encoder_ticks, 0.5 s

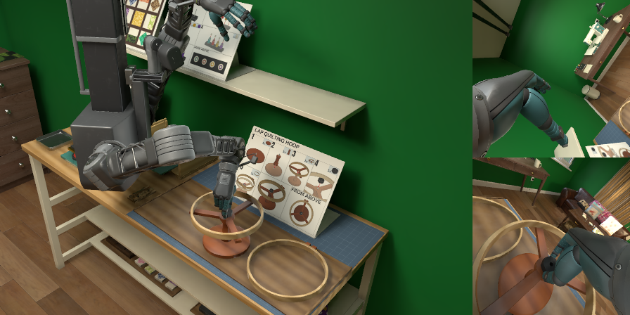R joints 128 25 -128 113 111 -99 172, 424 -186 147, 1 -1 -100, -20 -98 1, 17, tips 15 25 124, 14 69 125, 7 44 63, -10 44 55. L joints 153 -4 -81 42 101 -80 4, 436 -115 733, 56 4 -83, -58 73 -36, 96, tips 15 12 123, 21 -106 124, 4 -106 125, -13 -107 122. Torso joints 273. Base. Camera 520 -1417 1098, -5 86 -51, 100 7 3
3502,2335,594,3335,3311,925,4007,17,15,25,124,14,69,125,7,44,63,-10,44,55,3784,2002,1130,2530,3197,1140,2094,96,15,12,123,21,-106,124,4,-106,125,-13,-107,122,273,0,0,2048

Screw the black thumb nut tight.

3616,2208,435,3282,3507,1045,4008,2,17,37,121,16,57,123,7,45,63,-10,44,55,3784,2001,1131,2526,3197,1140,2092,96,15,12,123,21,-106,124,4,-106,125,-13,-107,122,272,0,0,2048
